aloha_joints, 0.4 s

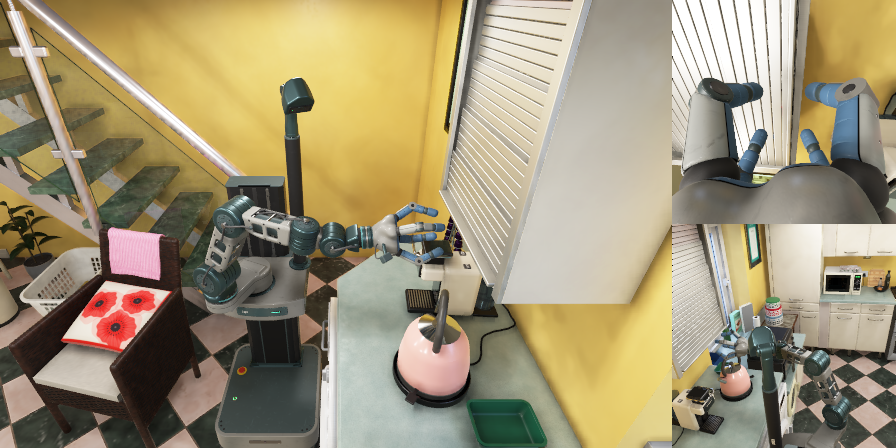R joints 26 -91 18 83 -26 -15 -140, 345 560 1342, 0 100 9, -71 6 -71, 79, tips 0 -49 157, 49 0 157, 0 49 157, -49 0 157. Torso joints 589. Camera 1165 311 1862, -86 0 -52, 0 100 0
[0.447, -1.585, 0.315, 1.451, -0.451, -0.261, -2.443, 0.49, 0.000, -0.049, 0.157, 0.049, 0.000, 0.157, 0.000, 0.049, 0.157, -0.049, 0.000, 0.157, 0.589]

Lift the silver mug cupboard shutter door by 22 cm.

[0.328, -1.522, 0.448, 1.233, -0.395, -0.188, -2.401, 0.50, 0.000, -0.049, 0.157, 0.050, 0.000, 0.157, 0.000, 0.050, 0.157, -0.050, 0.000, 0.157, 0.590]
